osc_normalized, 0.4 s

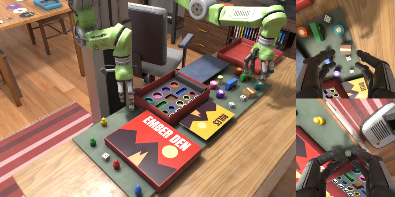R 320 -216 886, 15 -7 -99, -75 64 -16, 28, tips 18 -22 147, 18 22 147, -18 22 147, -18 -22 147. L 638 251 927, 0 0 -100, 93 -38 0, 53, tips 18 34 146, 18 -34 147, -18 -34 147, -18 35 147. Base. Camera 969 -731 1546, -55 54 -63, 70 71 0

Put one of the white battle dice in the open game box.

[-0.011, -0.008, -0.123, -0.013, 0.057, -0.017, 0.55, 0.000, 0.000, 0.000, 0.000, 0.000, 0.000, 0.000, 0.000, 0.000, 0.000, 0.000, 0.000, 0.002, 0.004, 0.002, 0.000, 0.000, 0.000, 0.16, 0.000, 0.000, 0.000, 0.000, 0.000, 0.000, 0.000, 0.000, 0.000, 0.000, 0.000, 0.000, 0.000, 0.000, 0.000]
